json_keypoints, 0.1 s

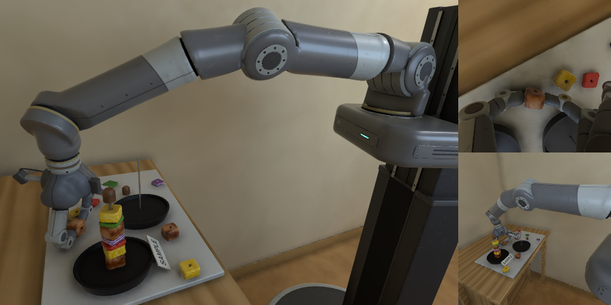R 807 81 25, 5 -20 -98, -14 -97 19, 31, tips 0 -29 159, 30 124 157, 0 25 161, -30 121 160. Base. Camera 548 671 443, -13 -93 -35, -99 11 7
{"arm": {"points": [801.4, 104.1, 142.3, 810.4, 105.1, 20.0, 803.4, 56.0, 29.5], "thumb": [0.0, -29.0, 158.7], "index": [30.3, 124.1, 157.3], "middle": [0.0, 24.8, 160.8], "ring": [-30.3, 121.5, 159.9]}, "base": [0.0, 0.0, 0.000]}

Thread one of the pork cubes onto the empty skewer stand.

{"arm": {"points": [801.4, 104.0, 142.2, 809.4, 97.9, 21.3, 804.4, 63.1, 28.0], "thumb": [0.0, -27.6, 157.2], "index": [30.3, 120.6, 160.3], "middle": [0.0, 22.5, 158.7], "ring": [-30.3, 121.9, 159.4]}, "base": [0.2, 0.0, 0.000]}
